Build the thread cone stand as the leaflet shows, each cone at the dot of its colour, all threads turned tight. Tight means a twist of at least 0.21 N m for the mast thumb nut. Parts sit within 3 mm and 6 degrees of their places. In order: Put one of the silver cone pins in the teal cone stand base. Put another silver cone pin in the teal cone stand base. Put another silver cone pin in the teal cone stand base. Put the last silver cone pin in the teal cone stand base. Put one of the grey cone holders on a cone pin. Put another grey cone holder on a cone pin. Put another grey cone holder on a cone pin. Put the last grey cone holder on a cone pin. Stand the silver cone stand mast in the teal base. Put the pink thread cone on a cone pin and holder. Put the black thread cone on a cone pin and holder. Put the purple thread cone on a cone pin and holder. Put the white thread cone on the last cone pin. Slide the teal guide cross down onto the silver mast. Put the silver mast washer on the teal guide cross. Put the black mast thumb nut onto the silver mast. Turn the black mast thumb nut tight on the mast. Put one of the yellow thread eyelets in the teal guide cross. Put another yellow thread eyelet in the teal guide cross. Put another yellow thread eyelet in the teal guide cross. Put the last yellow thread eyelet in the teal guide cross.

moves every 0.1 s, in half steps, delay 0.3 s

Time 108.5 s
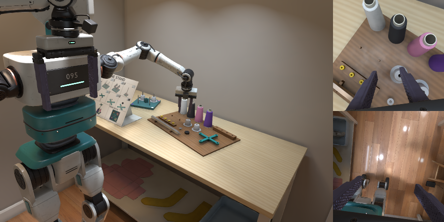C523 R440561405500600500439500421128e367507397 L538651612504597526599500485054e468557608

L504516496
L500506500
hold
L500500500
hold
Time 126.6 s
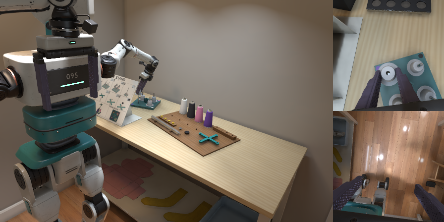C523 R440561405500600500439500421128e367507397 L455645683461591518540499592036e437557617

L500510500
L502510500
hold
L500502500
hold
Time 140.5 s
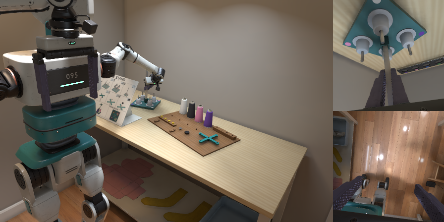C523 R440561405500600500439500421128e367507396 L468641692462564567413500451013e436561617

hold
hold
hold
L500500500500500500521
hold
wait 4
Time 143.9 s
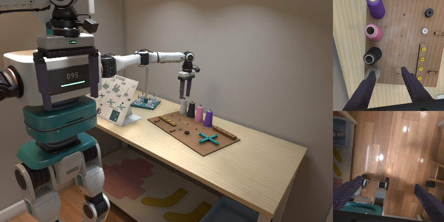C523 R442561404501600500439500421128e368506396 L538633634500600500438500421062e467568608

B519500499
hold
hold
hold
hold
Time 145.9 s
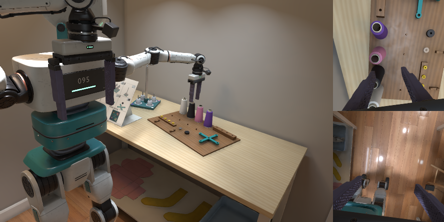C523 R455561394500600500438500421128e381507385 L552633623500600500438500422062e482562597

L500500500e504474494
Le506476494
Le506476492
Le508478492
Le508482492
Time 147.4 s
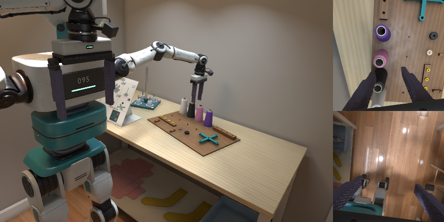C523 R455561394500600500438500421128e381507385 L557634623500600500437500422062e489553591

L518522502e532558474
L512524502e528544474
L506514500e516520484
Le504504496
L500498500502500500500
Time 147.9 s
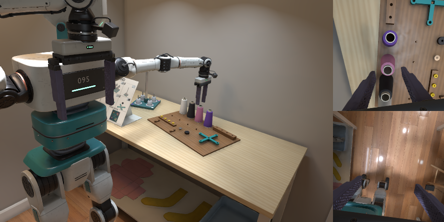C523 R455561394500600500438500421128e381506385 L563639624500600499438499422062e498568586

hold
hold
L500502500
L500506500
L500508502
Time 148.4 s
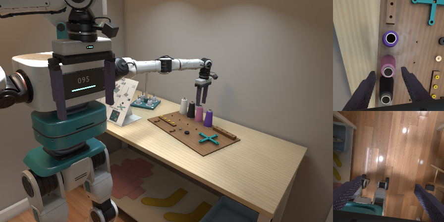C523 R455561394500600500438500421128e381506385 L564640624500600500438500422062e500571584

L502510500500498500500
L502512500
L500512500
L500510500
L500510500
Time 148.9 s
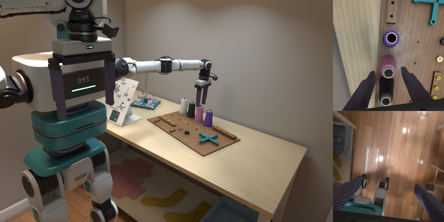C523 R455561394500600500438500421128e381506385 L564642624500600500438500421062e500571584

L500512500
L500512500
L500510500
L500510500
L500510500
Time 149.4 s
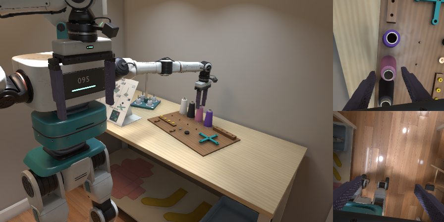C523 R455561394500600500438500421128e381506385 L564645624500600500438500421062e501573583

L500510500
L500512500
L500512500
L500510500
L500510500e510506490
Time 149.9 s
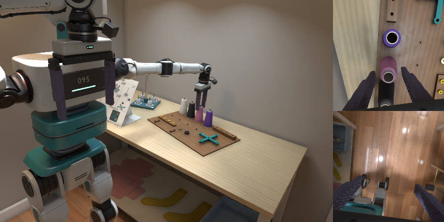C523 R455561394500600500438500421128e381506385 L564648624500600500438500421062e501574582

L500508500e510504490
hold
hold
hold
L502500500500500500460
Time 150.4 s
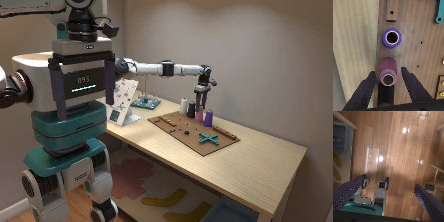C523 R455561394500600500438500421128e381506385 L564650624500600500438500421062e503576580

L500500500500500500460
L500500500500500500460
hold
L500500500500500500460
L500500500500500500490
L500500500500500500490
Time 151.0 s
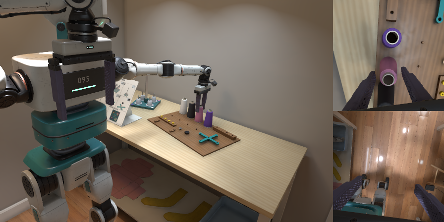C523 R455561394500600500438500421128e381506385 L564650624500600500438500421061e503576580

L500500500500500500490
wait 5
L500472500
L500446502e480474526
L492446506500496500500e468462536
L486460502500492500500e468450534
L486468498498490500500e472442524
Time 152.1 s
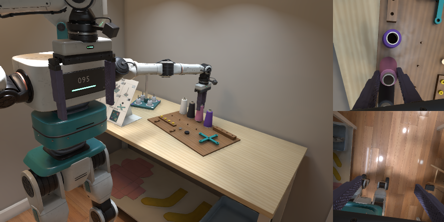C523 R455561394500600500438500421128e381506385 L564646624500600500438500421041e503575581

L484470496498490500500
L482470498498490500500
L482468500500488500500
L466460502500476500500
L440450504500460500500
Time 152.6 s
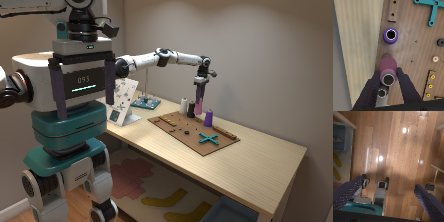C523 R455561394500600500438500421128e381506385 L560636624500600500445500417041e495561588

L426446506498454500500
L428450504498456500500
L444462504498464502500
L472480502500482502500
hold
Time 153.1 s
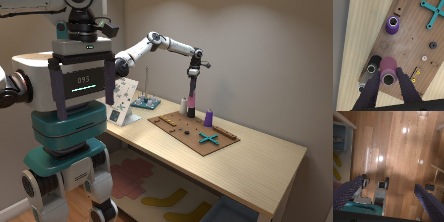C523 R455561394500600500438500421128e381506385 L546624625501600500474501404041e482541592

hold
hold
L500498500500500500500
hold
B494500493
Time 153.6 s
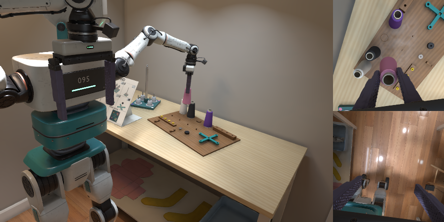C523 R455561394500600500438500421128e381506385 L541620626500600500486500401041e476534592

B481500478
L498498500 B466501461
R490496502 L496498500 B455502448
B450503442
L502500500 B452503444
B460502453
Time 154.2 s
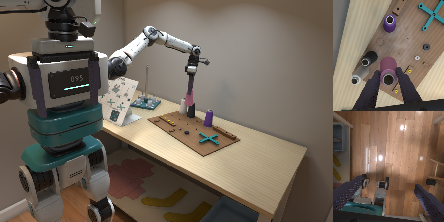C523 R439561396500600500432500427128e368506391 L544620619500600500477500403041e477534592

B474501469
R503502497 L502500500 B489500488
R507504496 L502502500 B491500509
B479500528
R500496506 L496500507 B462499543
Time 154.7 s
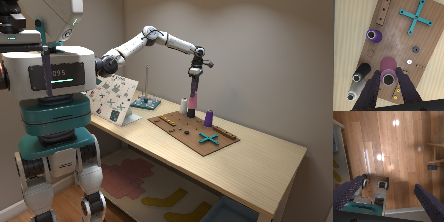C523 R405561406501600500420500440128e333506415 L548620608500600500461500408041e478534591

L492498512 B451497553
R495496507 L495496507 B448497555
B454498550
B465499538
B481499521
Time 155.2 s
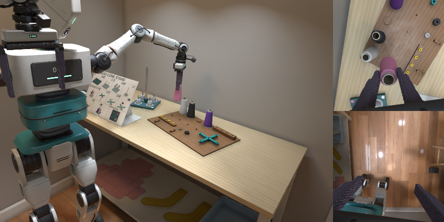C523 R410561424500600500430500429128e335506422 L521620645500600500475500403041e458534614

L502500494
R504504492 L506500492
R502504494
hold
hold
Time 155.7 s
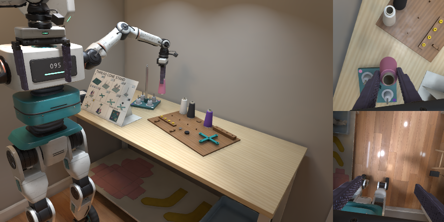C523 R409561437500600500437500422128e336506430 L499620668500600500484500401041e433534636

hold
L500498498
hold
hold
hold
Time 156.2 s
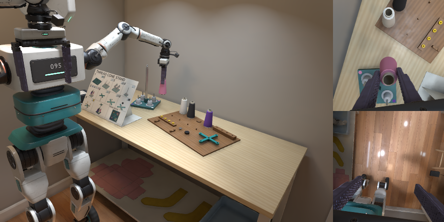C523 R410561437500600500437500422128e336506430 L500620667500600500484500401041e435534635

L488502520
L477506544
L467510563
L461514575
L457514581500498500500
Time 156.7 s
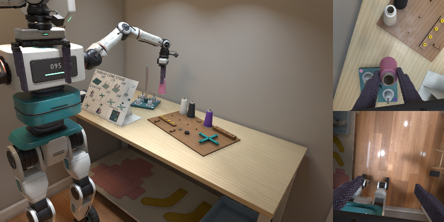C523 R410561437500600500437500422128e336506430 L498620671500600500484500401041e434534635

L457512581
L459514579
L463516573
L477524548
L488532522
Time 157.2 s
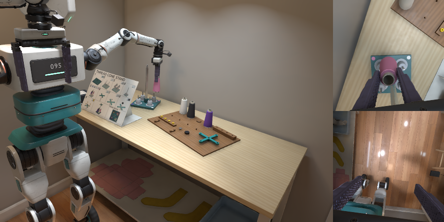C523 R409561437500600500437500422128e336506430 L487624692500600499485499401041e434543639

L496522508
hold
hold
hold
L502516494
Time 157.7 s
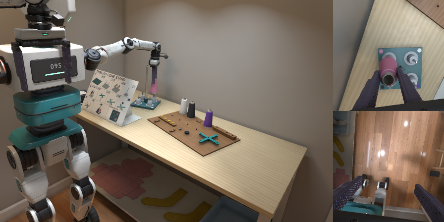C523 R410561437500600500437500422128e336506430 L482630701500600500485500401041e438556640

L502534492498500498500
L502546494
L502550498
L502548498
L500540500
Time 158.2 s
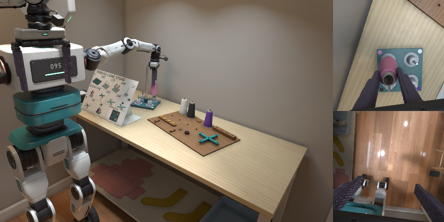C523 R409561437500600500437500422128e336506430 L482635700501600499485499401041e437556641

L500530500
L500520500
hold
L500502500
hold
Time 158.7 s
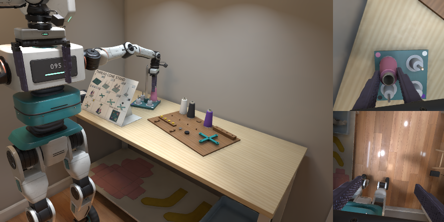C523 R410561437500600500437500422128e336506430 L482647699501600499485499401041e439563641

hold
L500500500500500500522
hold
hold
hold
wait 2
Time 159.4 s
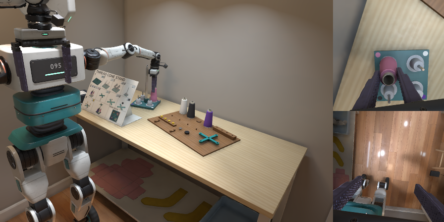C523 R409561437500600500437500422128e336506430 L482647699501600499485499401047e439564641

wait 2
L500474500
L502448498
L518440482498498496500
L541444461498500492500
L567466441498500486500e480450500
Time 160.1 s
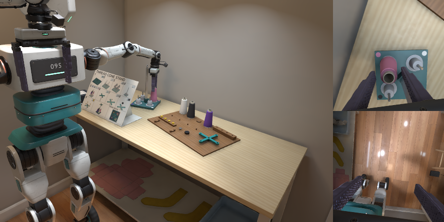C523 R410561437500600500437500422128e336506430 L483643699501600499485499401063e438562641

L587492425498500482500e484468500
L595502418496500480500
L595502418496500480500
L595502418496500480500
L595502418496500480500
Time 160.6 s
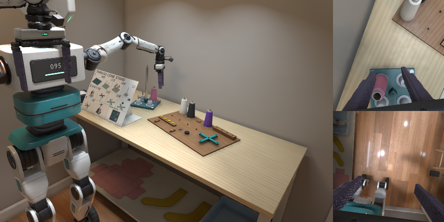C523 R409561437500600500437500422128e336506430 L499634685512599498485500401063e435549641

L595502418498500480500
L595502418498500480500e520514494
L593502418496500480500
L593500420496500480500
L587500425498500482500
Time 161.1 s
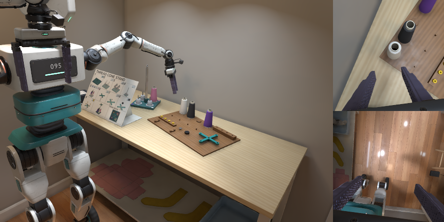C523 R409561437500600500437500422128e336506430 L526635662529595495485500401063e439547638

L579502433498498484500
L555512453498500488500
L532520473500500492500
L516514488
hold
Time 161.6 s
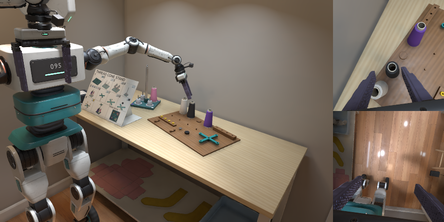C523 R409561437500600500437500422128e336506430 L549635641544589493485499401063e447554635

hold
hold
L498502502
L498506502
L498510502
L498512502
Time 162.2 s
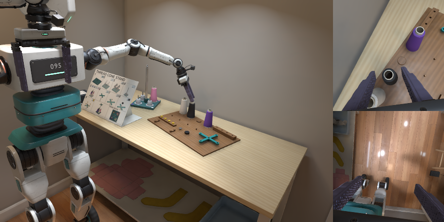C523 R409561437500600500437500422128e336506430 L552638639546588493486500401063e449557634

L500510502
L500510500
L500512500
L500512500
L500512500
